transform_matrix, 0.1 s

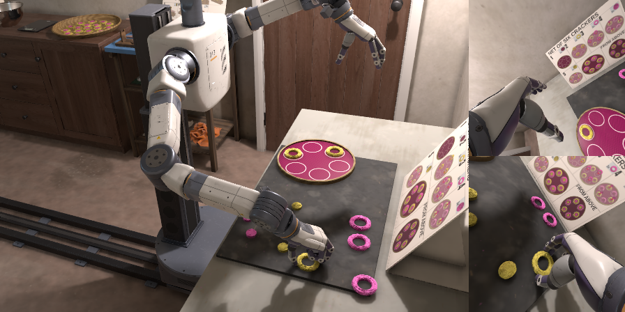R 589 -519 24, 0 0 -100, 83 56 0, 53, tips 15 12 125, 24 80 126, 6 80 125, -10 40 64, -21 39 58. L 599 -15 356, 0 0 -100, -100 0 0, 96, tips 15 12 123, 21 -106 124, 4 -106 125, -13 -107 122, -28 -104 102. Base. Camera 781 -1352 894, -35 76 -54, 92 38 -6
right matrix: -0.559 0.829 0.001 0.589 0.829 0.559 0.002 -0.519 0.001 0.001 -1.000 0.024; gripper: 0.053; thumb: 0.015 0.012 0.125; index: 0.024 0.080 0.126; middle: 0.006 0.080 0.125; ring: -0.010 0.040 0.064; little: -0.021 0.039 0.058
left matrix: 0.001 -1.000 0.000 0.599 -1.000 -0.001 0.000 -0.015 0.000 0.000 -1.000 0.356; gripper: 0.096; thumb: 0.015 0.012 0.123; index: 0.021 -0.106 0.124; middle: 0.004 -0.106 0.125; ring: -0.013 -0.107 0.122; little: -0.028 -0.104 0.102
base: 0.000 0.000 0.000

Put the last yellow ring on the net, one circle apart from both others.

right matrix: -0.559 0.829 0.000 0.589 0.829 0.559 0.002 -0.519 0.001 0.001 -1.000 0.024; gripper: 0.038; thumb: 0.015 0.024 0.124; index: 0.024 0.073 0.126; middle: 0.006 0.073 0.124; ring: -0.010 0.040 0.061; little: -0.021 0.039 0.056
